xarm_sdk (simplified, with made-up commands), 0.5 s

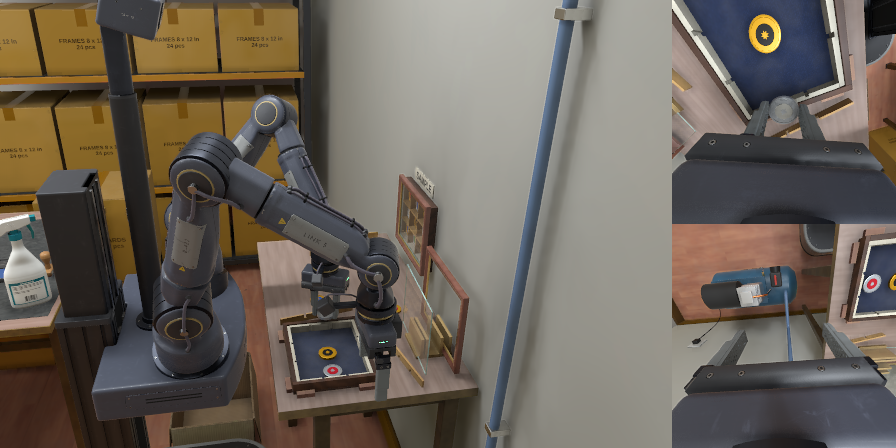R 399 -380 202, 0 0 -100, 0 100 0, 110. L 380 16 67, 0 0 -100, -89 46 0, 42. Base. Camera 179 -1153 876, 17 89 -43, 98 -18 1
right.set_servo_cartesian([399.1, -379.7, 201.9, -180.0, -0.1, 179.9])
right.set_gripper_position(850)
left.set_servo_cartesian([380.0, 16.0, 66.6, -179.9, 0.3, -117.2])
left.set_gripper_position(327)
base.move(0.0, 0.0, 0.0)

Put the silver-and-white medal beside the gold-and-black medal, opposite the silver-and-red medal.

right.set_servo_cartesian([398.9, -379.9, 201.8, -180.0, -0.1, 179.9])
left.set_servo_cartesian([369.6, -14.7, 47.6, -179.8, 0.3, -114.9])
left.set_gripper_position(253)
